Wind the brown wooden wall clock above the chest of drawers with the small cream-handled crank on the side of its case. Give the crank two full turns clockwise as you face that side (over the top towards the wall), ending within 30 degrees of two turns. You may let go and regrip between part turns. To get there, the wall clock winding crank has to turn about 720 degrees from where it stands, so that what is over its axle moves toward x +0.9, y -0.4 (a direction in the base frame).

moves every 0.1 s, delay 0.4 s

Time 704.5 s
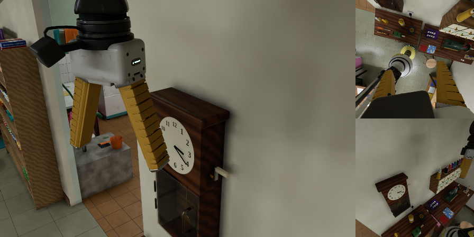C524 R479559348500600500588500453111e390552336

hold
R502504504502501501500
R506509510504502503500
R512515516507504505500
R516520521510506507500
R518524525512507508500
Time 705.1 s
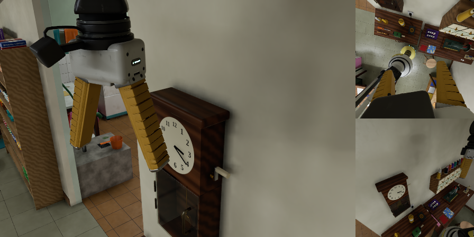C524 R479559348500600500588500453111e390552336

R520527530514507509500
R521529531514507509500
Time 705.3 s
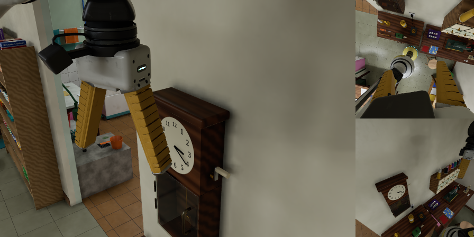C524 R481562351497600504587505451111e391551337

R522529531515508509500
R522529531515508509500
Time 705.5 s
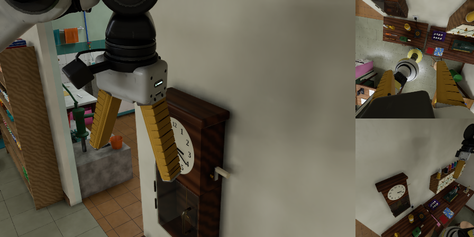C524 R484567356492599512584513448111e393551337

R522528531515508509500
R522528531515508510500
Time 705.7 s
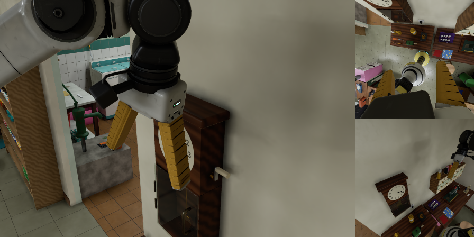C524 R489573362486596523580525445111e396551338

R522528531514508510500
R522528531514508509500
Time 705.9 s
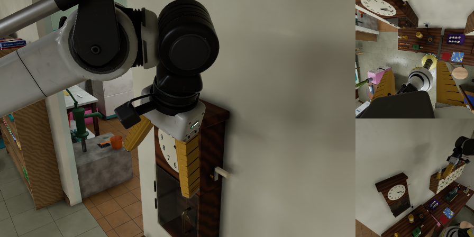C524 R493579369481592534574536444111e400550338

R522529532515508509500
R522529531515508509500
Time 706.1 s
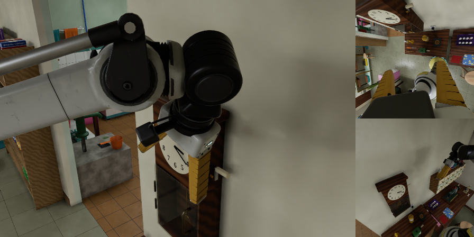C524 R498586376476586545568548444111e404550338

R522528531514508509460
R523529532514509509460
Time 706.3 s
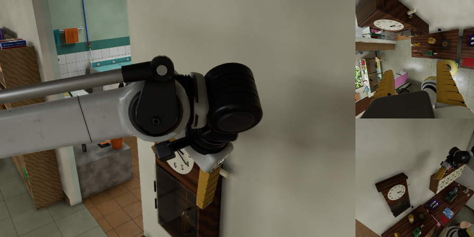C524 R503592383472579554561558446111e409550339

R523528531514509509460
R522528530515509509500
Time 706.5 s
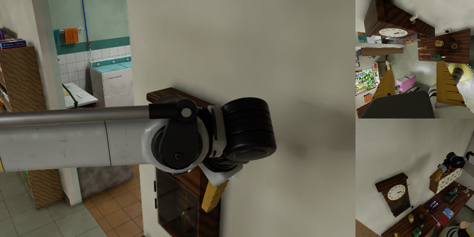C524 R507598390470571564553568450111e414550339

R522528530514508509460
R523529531514508509460
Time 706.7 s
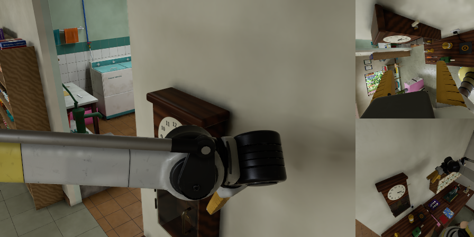C524 R512604397469561573545577454111e420551340

R524529532514509509460
R524529531514509509460
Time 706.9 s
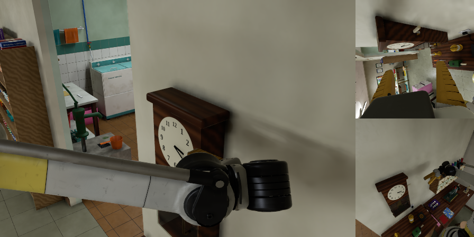C524 R515609402470553579538583459109e427552341

R523529531514509509460
R521527529513508509467
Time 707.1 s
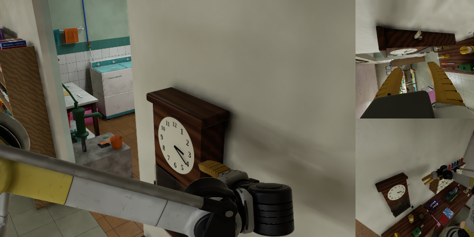C524 R521617410471540587528590468071e435554342

R519524525511507508500
R516519520509506506500
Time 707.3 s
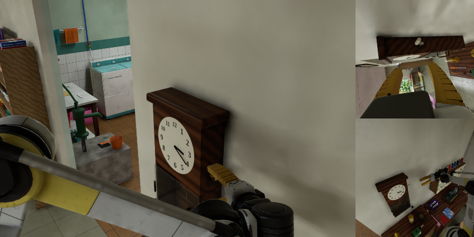C524 R526623417475528593519595476065e443557343

R512514516507505505500
R508510510504504503500
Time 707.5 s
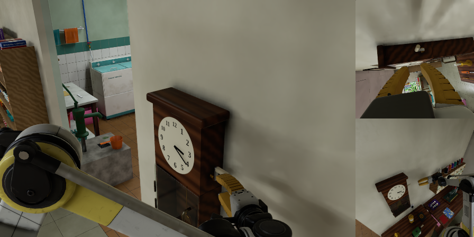C524 R531629424479516596511598486027e452562346

R505506506502502502500
R502503503501501501500
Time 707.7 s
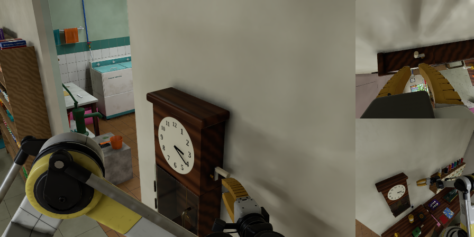C524 R535634429482507598505600493023e460567348

R501501502
hold
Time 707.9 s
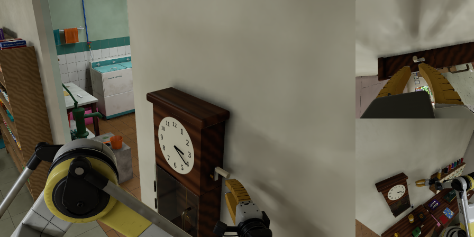C524 R537636432485502599501600498023e465571350

hold
R500501501
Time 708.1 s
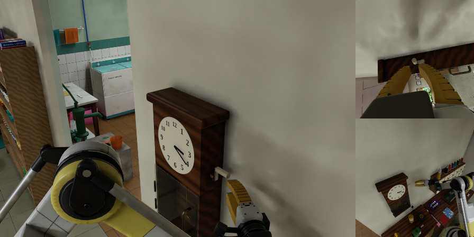C524 R538638433486500599500600500023e466572351

R496502509
R492502518
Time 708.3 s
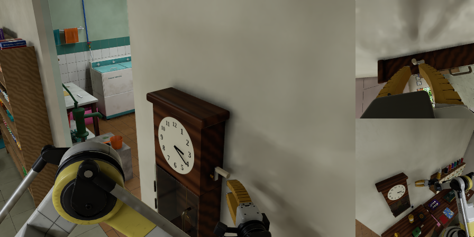C524 R538638433486500599500600500023e467573352

R489503526500501500500
R488503530
R488503529
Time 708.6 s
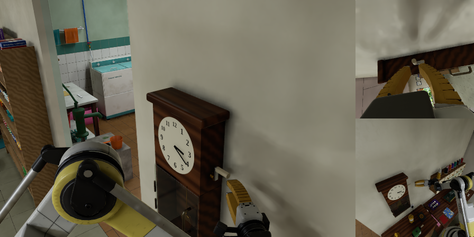C524 R538638433486500599500600500023e467573352

R491503526
R500504520
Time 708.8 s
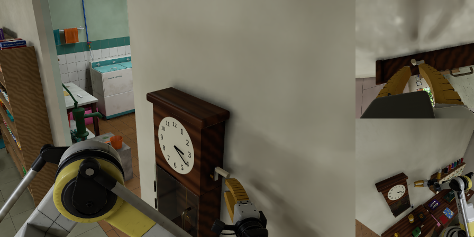C524 R536638437486500599500600500023e466573353

R508505515
R514508514
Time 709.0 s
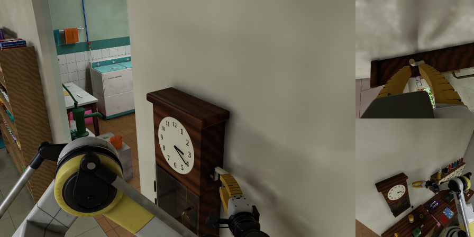C524 R534639444487500599500600500023e465572356

R516510517
R516513516
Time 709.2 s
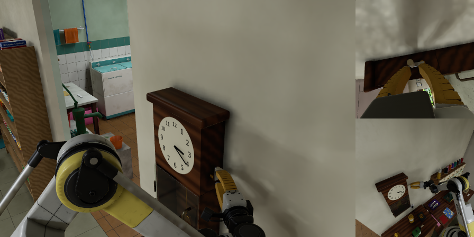C524 R532639448487500599500600500023e465573359

R512515514
R507516511
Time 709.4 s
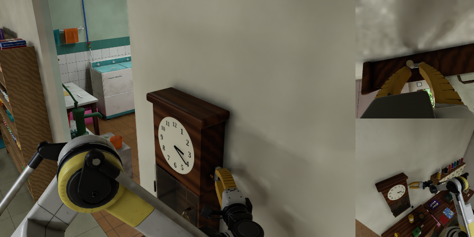C524 R532640451487499599500600501024e466574360

R504518509499500500506
R501521506
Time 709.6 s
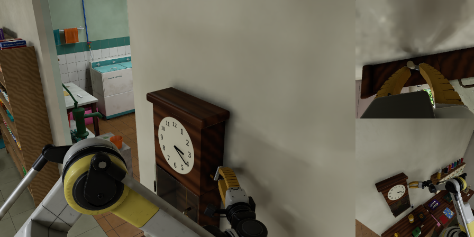C524 R535640454487499599501600501026e468576361

R498522504
R494520502
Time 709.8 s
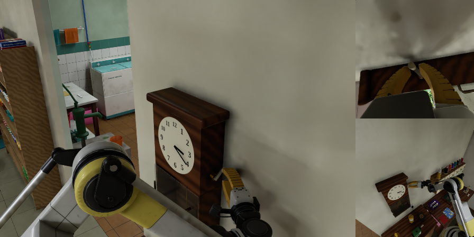C524 R539643456487499599500600501025e470578363

R492518500
R490515499
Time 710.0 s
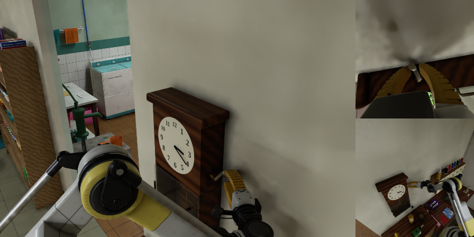C524 R540645457488499599500600501025e472581364

R490513498
R491509500
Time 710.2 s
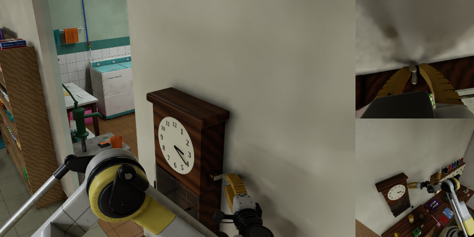C524 R541650457488499599500600501025e474583364

R494506502
hold
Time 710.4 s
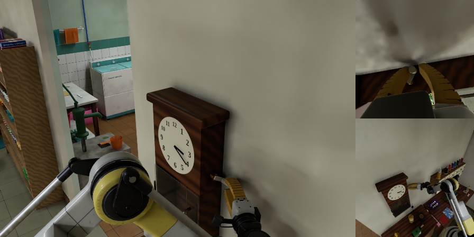C524 R540653457488499599500600501024e475585365

hold
hold
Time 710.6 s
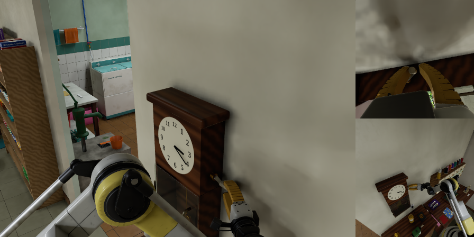C524 R539655456488499599499600501026e476586365

R502499507
R507495511
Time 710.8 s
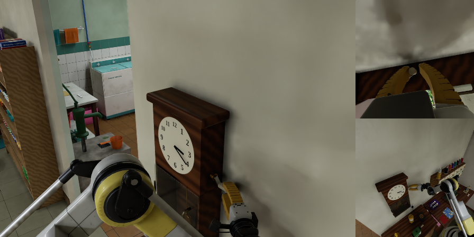C524 R538655456488499599499600501025e476586365

R509498510499500500500
R506502504
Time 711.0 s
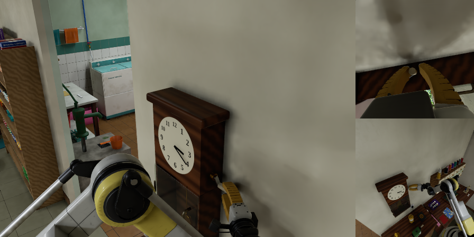C524 R538655455488499599500600501025e476586365

R500508497
R495513495
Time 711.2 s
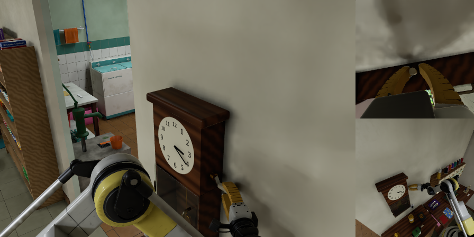C524 R538655456487499599500600501023e476586365

R490513493
R486512490
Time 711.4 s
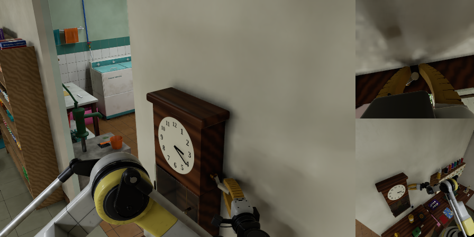C524 R540654459487500599500600500023e476586366

R486507489
R486500488500499498490
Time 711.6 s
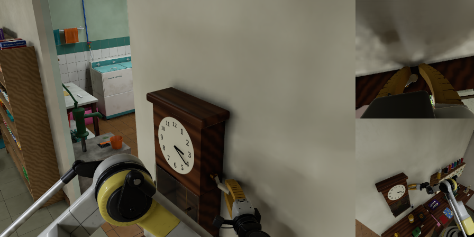C524 R540656458487500599500600500023e477587366

R486491489501499498493
R485483488
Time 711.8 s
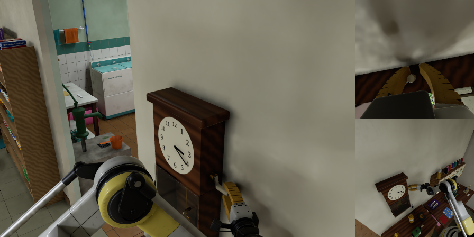C524 R539658457488499599499600501026e477588366

R481478485
R481477486
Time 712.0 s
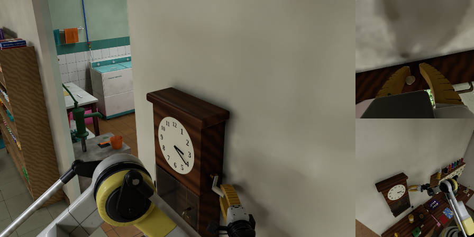C524 R536658456488500599498600500026e476586365

R485479490
R488477492
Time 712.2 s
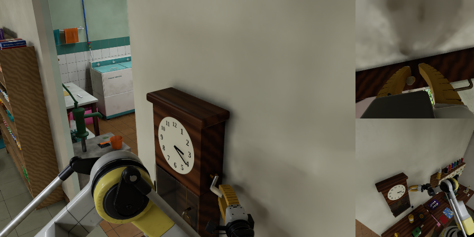C524 R535657455488501599498600499023e474584364

R491473495
R496472498
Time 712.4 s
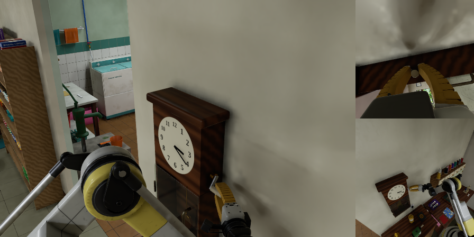C524 R531652451488500599499600500023e471580362

R501475503501499500507
R505478506
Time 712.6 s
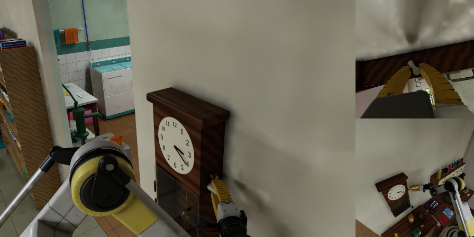C524 R529648449488501599500600499026e468576360

R509483508
R512487511
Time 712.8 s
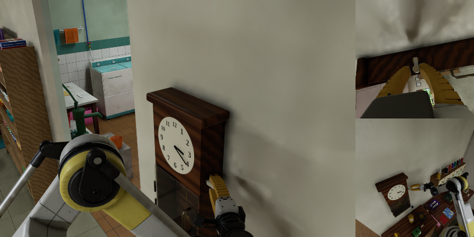C524 R527643448488501599500600499026e464572359

R513493512
R512499511
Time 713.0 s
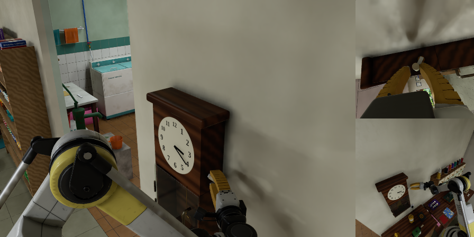C524 R528639449487501599500600499026e462570358

R508505507
R505510504
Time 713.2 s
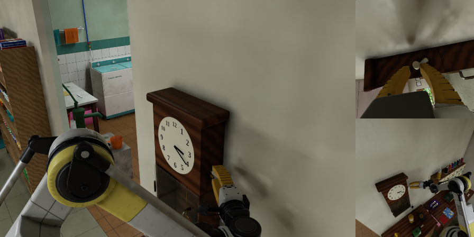C524 R530636450486501599500600499028e461570358

R506514505
R507514505
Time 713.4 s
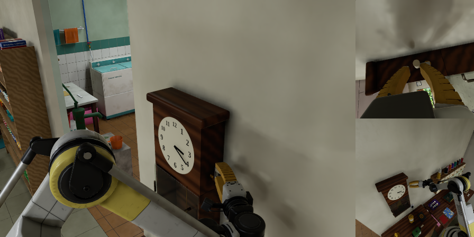C524 R532635451486501599500600499028e463571359

R504510504
hold
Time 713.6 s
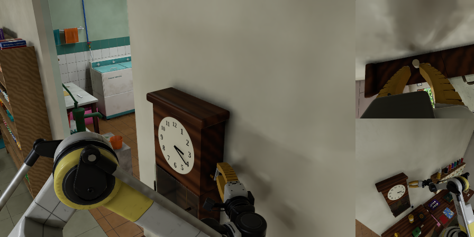C524 R533636453486500599500600500023e464572360

hold
hold
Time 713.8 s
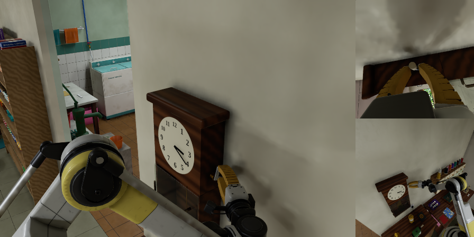C524 R534639454487499599500600501025e466574361

hold
R505510506
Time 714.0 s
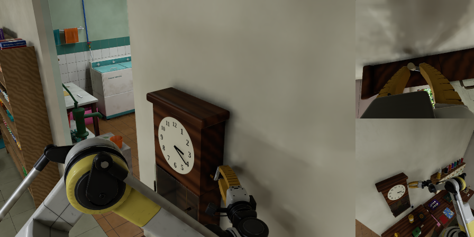C524 R535639454487498599501600502028e468576361

R510514510
R512518511
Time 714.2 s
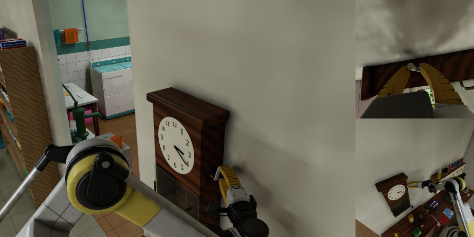C524 R535640454487498599501600502028e468576361

R510520510
R503520505
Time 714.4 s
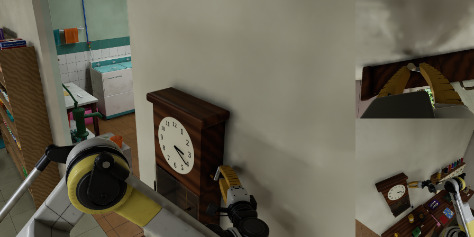C524 R535640454487498599500600502028e468576361

R497520500
R493520497
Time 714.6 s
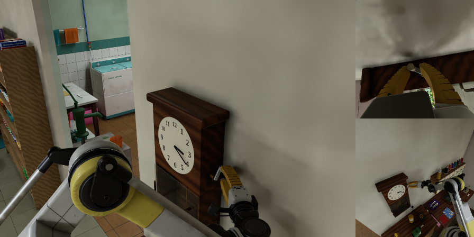C524 R537641455487498599501600502029e469578362

R489521495
R488519493
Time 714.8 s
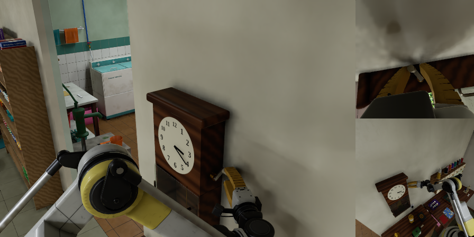C524 R540644458487499599500600501028e472581364

R489517493499500499500
R491513494
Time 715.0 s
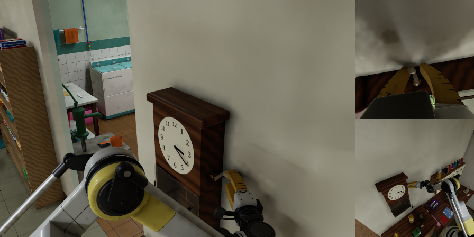C524 R541648459488499599499600501028e473583364

R494508497
R502500503
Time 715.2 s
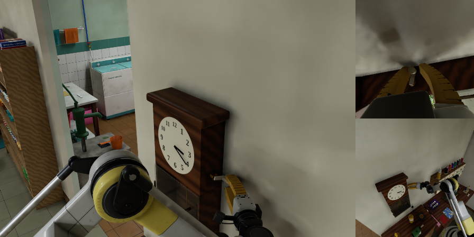C524 R540652458487499599499600501026e475585365

R510494508
R512495508
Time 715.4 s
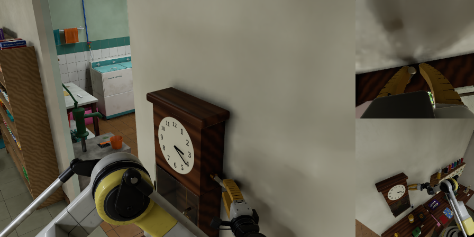C524 R538655457488499599499600501027e476586365

R507501505
R500508499
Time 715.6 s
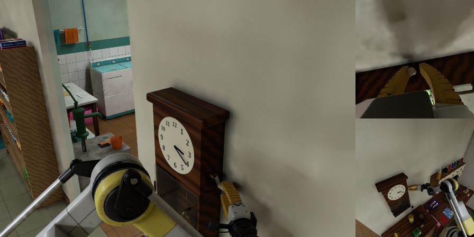C524 R537656456488499599499600501027e476586365

R495513496
R490514493
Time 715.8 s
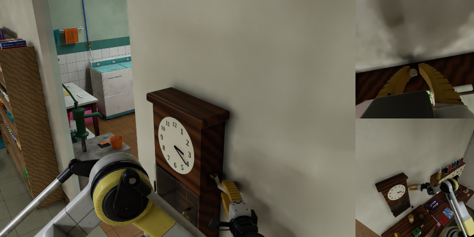C524 R539654457487500599500600500023e476586365

R486513490
R485507489
